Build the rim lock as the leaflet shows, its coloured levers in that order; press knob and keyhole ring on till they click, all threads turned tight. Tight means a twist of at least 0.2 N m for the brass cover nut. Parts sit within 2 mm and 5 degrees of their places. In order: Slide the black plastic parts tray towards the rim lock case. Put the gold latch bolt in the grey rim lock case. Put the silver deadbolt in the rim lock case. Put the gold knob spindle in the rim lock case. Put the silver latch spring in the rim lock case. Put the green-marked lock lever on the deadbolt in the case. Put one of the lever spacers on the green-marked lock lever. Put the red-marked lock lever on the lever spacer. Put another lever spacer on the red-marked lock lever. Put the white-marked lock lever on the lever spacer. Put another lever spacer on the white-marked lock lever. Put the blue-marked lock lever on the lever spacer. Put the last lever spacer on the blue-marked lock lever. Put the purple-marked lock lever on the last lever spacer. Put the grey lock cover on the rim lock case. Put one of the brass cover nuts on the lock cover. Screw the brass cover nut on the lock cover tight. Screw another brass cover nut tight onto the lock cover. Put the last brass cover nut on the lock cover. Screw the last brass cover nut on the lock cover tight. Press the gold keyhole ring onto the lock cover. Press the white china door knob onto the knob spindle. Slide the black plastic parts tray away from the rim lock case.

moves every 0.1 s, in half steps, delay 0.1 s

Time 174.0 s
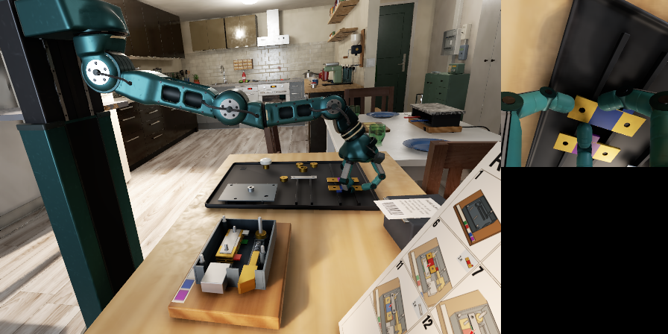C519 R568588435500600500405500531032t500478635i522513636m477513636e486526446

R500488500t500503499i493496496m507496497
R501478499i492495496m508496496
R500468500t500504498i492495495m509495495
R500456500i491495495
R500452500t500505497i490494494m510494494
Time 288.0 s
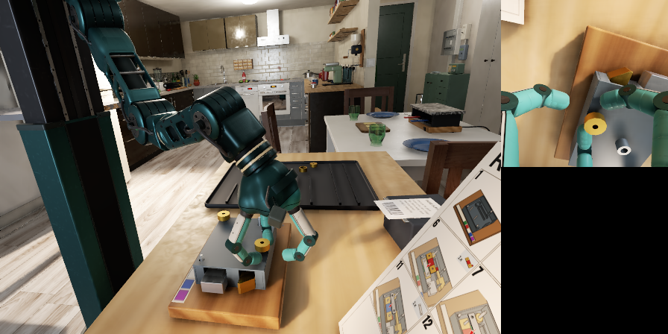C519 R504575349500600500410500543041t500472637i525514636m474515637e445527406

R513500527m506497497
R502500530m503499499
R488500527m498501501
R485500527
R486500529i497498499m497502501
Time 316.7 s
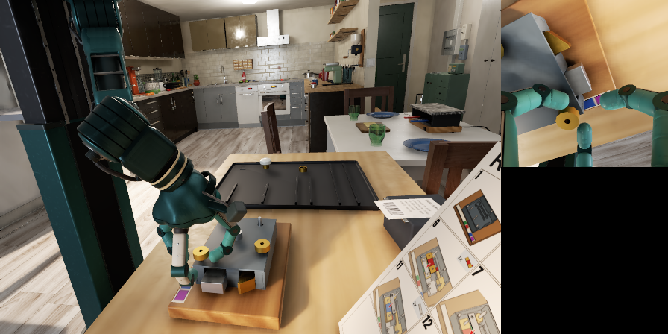C519 R476575344500600500410500456039t500473636i525514637m475514636e432525395

R519500521t500499500
R519500527
R523500528
R512500531m504497499
R493500533500500500500m505497498
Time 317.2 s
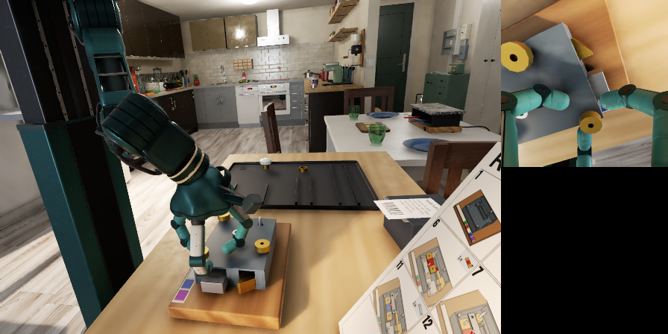C519 R480575350500600500410500456041t500472636i525514637m474515637e433528400

R478500520
R472500503m501500500
R469502503m499500500
R469502506
R470500493i496498498
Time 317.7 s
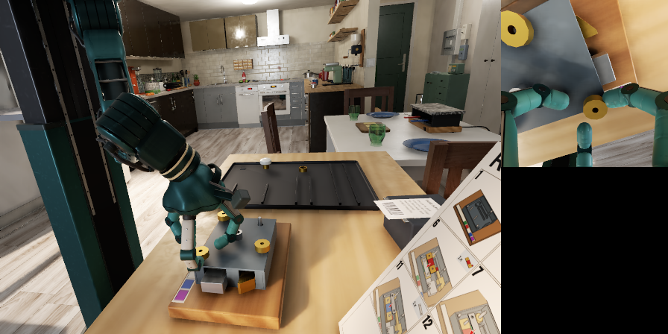C519 R473575352500600500410500456042t500472636i528516638m476514636e429532403

R476500476
R492500470
R509500473i500500501
R512500470i501500500
R511500469t500503499
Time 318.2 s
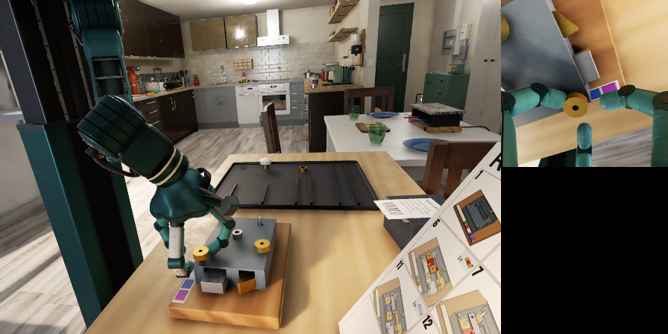C519 R472575347500600500410500456041t500469637i524514637m476514636e430528398

R519500477t500504499
R531500491t500504499
R530500509t500501500
R517500522
R519500527t500499500
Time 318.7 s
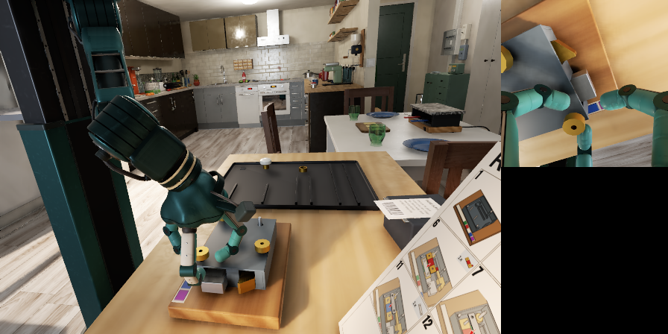C519 R477575345500600500410500456041t500473636i525514636m473516637e433525396

R524500526
R513500529m504498499
R493500533m505497499
R479500522
R472500506m501500500
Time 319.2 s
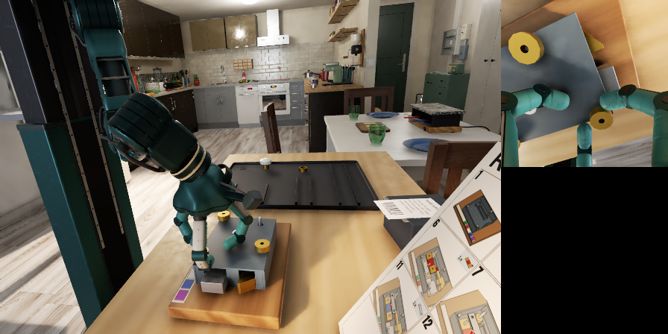C519 R478575352500600500410500456040t500472636i525515636m476514636e432531402

R468500502
R468502505
R470502493i496498499
R477500478
R492498470
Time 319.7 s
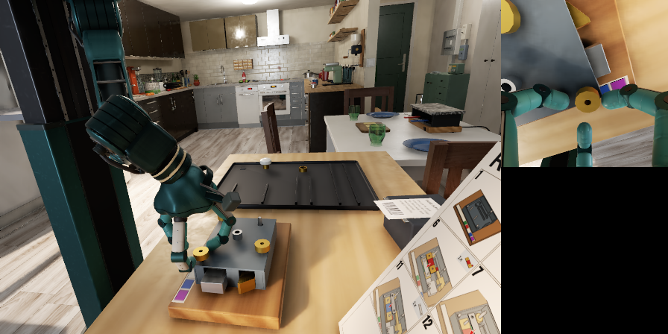C519 R471575350500600500410500456039t500472636i525514636m476514636e428531401

R509500473
R511500469i501500500
R511500469t500503499
R519500477t500504499
R531500491
